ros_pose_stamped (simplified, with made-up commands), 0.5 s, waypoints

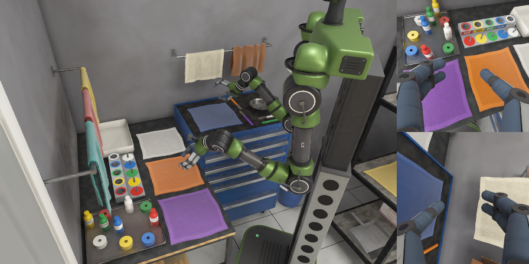R 539 -340 306, 91 -19 -38, 37 -8 93, 60, tips 0 -39 146, 12 38 147, -12 38 147. L 508 245 248, 65 26 -71, 37 -93 0, 56, tips 0 37 145, 12 -36 147, -12 -36 147. Base. Camera 89 1149 1104, 29 -76 -58, -93 -36 0
right_pose: {position: {x: 0.5389, y: -0.3396, z: 0.3064}, orientation: {x: 0.647, y: 0.519, z: 0.352, w: 0.434}}
right_gripper: {position: 0.0603}
right_thumb: {thumb_x: 0.0000, thumb_y: -0.0393, thumb_z: 0.1455}
right_index: {index_x: 0.0115, index_y: 0.0380, index_z: 0.1469}
right_middle: {middle_x: -0.0115, middle_y: 0.0380, middle_z: 0.1469}
left_pose: {position: {x: 0.5083, y: 0.2448, z: 0.2485}, orientation: {x: -0.908, y: -0.173, z: -0.375, w: 0.073}}
left_gripper: {position: 0.0559}
left_thumb: {thumb_x: 0.0000, thumb_y: 0.0371, thumb_z: 0.1452}
left_index: {index_x: 0.0115, index_y: -0.0359, index_z: 0.1471}
left_middle: {middle_x: -0.0115, middle_y: -0.0359, middle_z: 0.1471}
base: {forward: 0.0000, left: 0.0000, turn_left: 0.000}

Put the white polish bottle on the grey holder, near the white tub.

right_pose: {position: {x: 0.5382, y: -0.3393, z: 0.3068}, orientation: {x: 0.646, y: 0.520, z: 0.353, w: 0.434}}
right_gripper: {position: 0.0596}
right_thumb: {thumb_x: 0.0000, thumb_y: -0.0392, thumb_z: 0.1463}
right_index: {index_x: 0.0115, index_y: 0.0376, index_z: 0.1468}
right_middle: {middle_x: -0.0115, middle_y: 0.0376, middle_z: 0.1468}
left_pose: {position: {x: 0.5075, y: 0.2452, z: 0.2487}, orientation: {x: -0.908, y: -0.174, z: -0.375, w: 0.073}}
left_gripper: {position: 0.0555}
left_thumb: {thumb_x: 0.0000, thumb_y: 0.0374, thumb_z: 0.1453}
left_index: {index_x: 0.0115, index_y: -0.0361, index_z: 0.1465}
left_middle: {middle_x: -0.0115, middle_y: -0.0361, middle_z: 0.1465}
base: {forward: 0.0362, left: -0.0137, turn_left: 0.183}
